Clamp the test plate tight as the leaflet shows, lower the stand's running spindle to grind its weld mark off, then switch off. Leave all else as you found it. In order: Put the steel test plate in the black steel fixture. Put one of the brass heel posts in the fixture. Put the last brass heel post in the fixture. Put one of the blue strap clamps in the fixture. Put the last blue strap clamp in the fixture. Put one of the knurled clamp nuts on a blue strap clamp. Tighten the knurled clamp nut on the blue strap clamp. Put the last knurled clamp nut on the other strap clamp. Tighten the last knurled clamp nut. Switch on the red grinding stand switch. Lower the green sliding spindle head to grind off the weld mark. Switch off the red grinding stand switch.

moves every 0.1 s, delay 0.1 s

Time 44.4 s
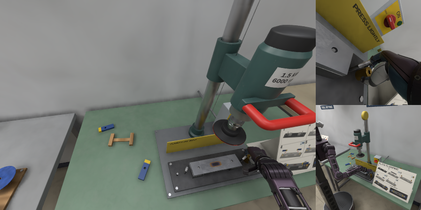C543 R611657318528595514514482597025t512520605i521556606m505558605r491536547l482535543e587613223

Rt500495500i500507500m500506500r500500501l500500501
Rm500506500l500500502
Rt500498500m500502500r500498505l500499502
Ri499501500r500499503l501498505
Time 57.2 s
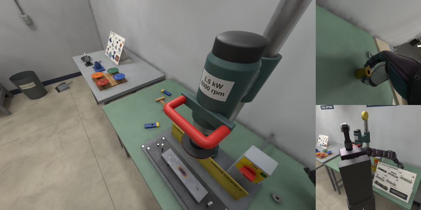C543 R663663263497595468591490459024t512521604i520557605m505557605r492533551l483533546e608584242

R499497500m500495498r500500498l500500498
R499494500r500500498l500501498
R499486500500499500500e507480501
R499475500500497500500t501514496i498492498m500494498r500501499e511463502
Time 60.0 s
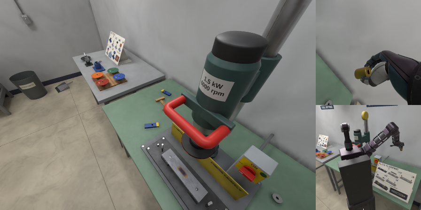C543 R659584268544590501567466566023t513521604i519557605m505557605r491536547l482535543e591504219

R498499502
hold
hold
hold
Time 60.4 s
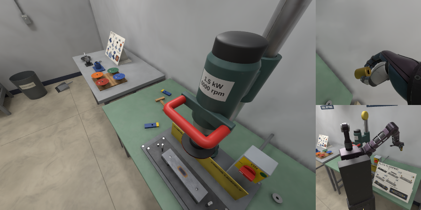C543 R659584269544590501567466566023t513521604i519557605m505557605r491536547l482535543e591504219

hold
B501501499
B502505496
B505512491
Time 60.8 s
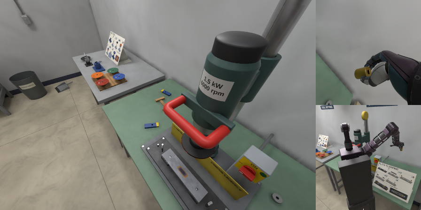C543 R659584269544590501567466566023t513521604i519557605m505557605r491536547l482535543e591504220

B508518487
B510524482
B513529478
B515535474
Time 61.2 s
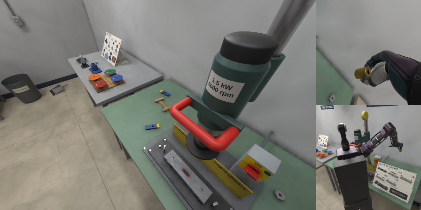C543 R659584269544590501567466566023t513521604i519557605m505557605r491536547l482535543e592504220

B518540470
B520545466
B522548463
B524552460
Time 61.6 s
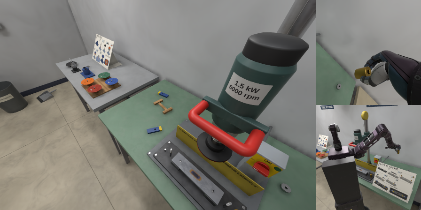C543 R659584269544590501567466566023t513521604i519557605m505557605r491536547l482535543e593504220

B526556457
B528560454
B530562452
B530563451
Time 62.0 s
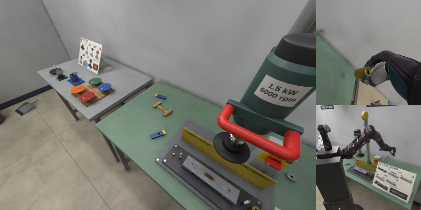C543 R659584269544590501567466566023t513521604i519557605m505557605r491536547l482535543e594504220

B531565450
B531566449
B531566449
B531567449
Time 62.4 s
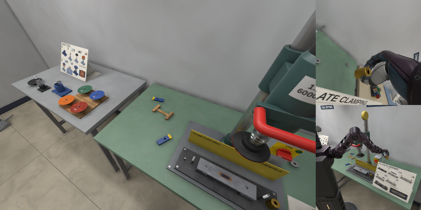C543 R659584269544590501567466566023t513521604i519557605m505557605r491536547l482535543e595504221

B531565450
B531565450
B530563452
Rt500518495i500491498m499494498 B528560454
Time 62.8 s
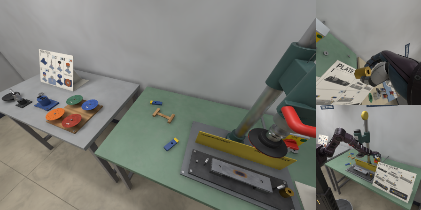C543 R660584269544590501567466566023t513521604i519557605m505557605r491536547l482535543e595504220

B527557456
B525554458
R500500501 B523551461
B521546465
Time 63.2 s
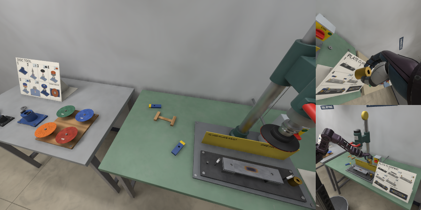C543 R660584269544590501567466566023t512521604i521556605m504557605r491536547l482535543e595504220

B519542468
B517537471
B514532476
B512527480
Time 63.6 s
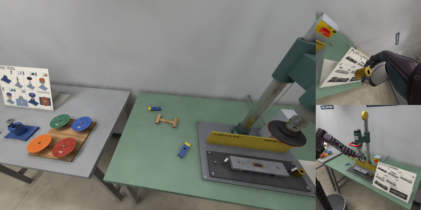C543 R660584269545590501567466566023t512521604i521556605m504557605r491536547l482535543e594505220

B509520485
Rt502518495 B506514489
B503508494
hold
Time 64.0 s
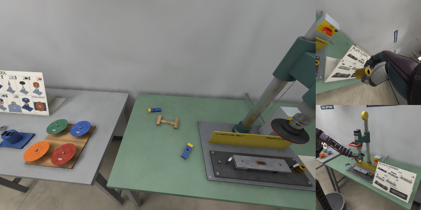C543 R660584269545590500567466566023t512522604i521556605m504557605r491536547l482535543e593505219

hold
hold
hold
hold
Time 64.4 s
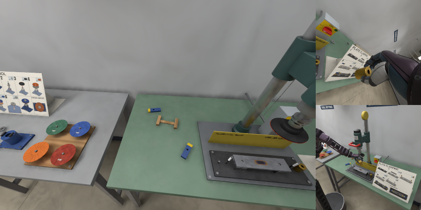C543 R660585269544590501567466566023t512522604i521556606m504557605r491536547l482535543e591504220

R492505503
R485515505500499500500
R476528508499496502500
R468537511497491504500t503517494i498490497
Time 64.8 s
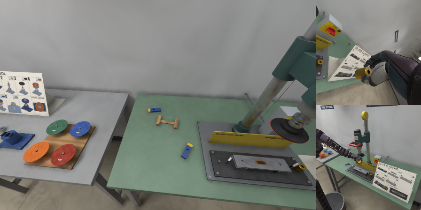C543 R656589270544590501566466567023t512522604i521556606m504557605r491536547l482535543e593505220

R461539514496486506500
R457535517495482507500e513516503
R454529519493479507500e510511508
R452525522492477507500e509509512
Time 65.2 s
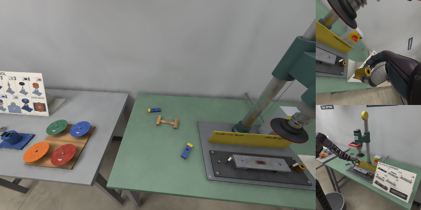C543 R640605276536593504553477582023t514522604i521557606m504557605r491536547l482535543e598513219

R451521524493477506500e509508514
R451518524493476505500e508507518
R450515525494476504500
R449514526495476503500t500517496
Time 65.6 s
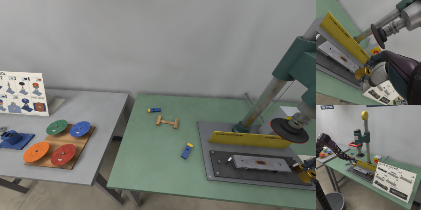C543 R619614286527596504523489597022t514522604i521557606m504557605r491536547l482535543e602516226

R449514526496477501500
R449514526498477500500
R450515526500478500500
R452517526501478500500
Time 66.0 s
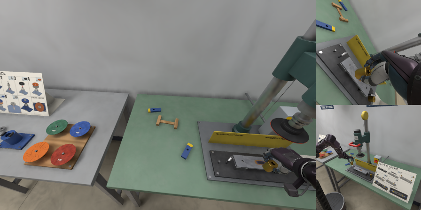C543 R598620297524597508489494599023t513522605i521557605m504557605r491536547l482535543e606521236

R453521526501479500500e512534527
R456525527502481500500e512543525
R465534526503482501500e511556518
R475541524503484501500
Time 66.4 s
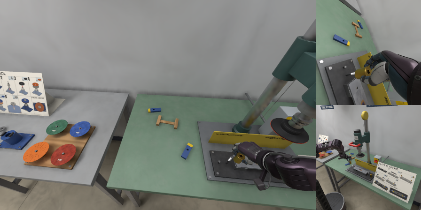C543 R580630308521596516461493592023t513522605i521557605m504557605r491536547l482535543e611535248

R485541517502490500500
R491535511502496500500
R495525506
R497517503
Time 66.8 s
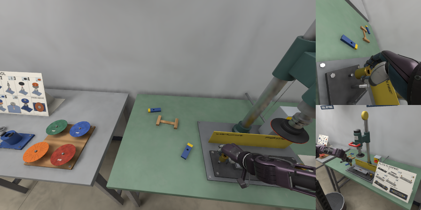C543 R574646314518596521450490586023t513522605i521557605m504557605r491536547l482535543e613560248

R498509501500500500500
R498504500
hold
hold
